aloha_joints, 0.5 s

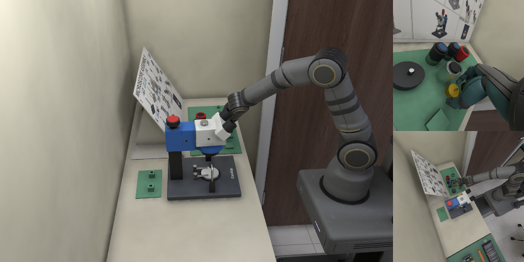R joints 23 20 -11 112 -48 28 82, 415 -301 847, 0 0 -100, 26 -97 0, 25, tips 12 14 104, 13 65 105, 5 36 62. Torso joints 463. Base. Camera 559 763 1597, -4 -82 -57, -100 6 -2
[0.396, 0.358, -0.196, 1.955, -0.837, 0.482, 1.429, 0.31, 0.012, 0.014, 0.104, 0.013, 0.065, 0.105, 0.005, 0.036, 0.062, 0.463, 0.000, 0.000, 0.000]

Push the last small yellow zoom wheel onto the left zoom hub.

[0.383, 0.379, -0.211, 1.961, -0.860, 0.461, 1.464, 0.20, 0.013, 0.022, 0.104, 0.013, 0.057, 0.105, 0.005, 0.037, 0.062, 0.463, 0.000, 0.000, 0.000]
